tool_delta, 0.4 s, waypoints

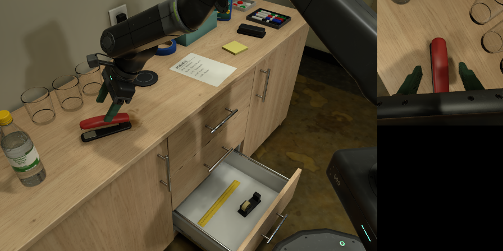R -236 569 701, -51 86 -6, -42 -19 89, 66. Camera 1394, 0 67 74, 100 1 0

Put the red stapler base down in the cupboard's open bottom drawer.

R481499562499500502500
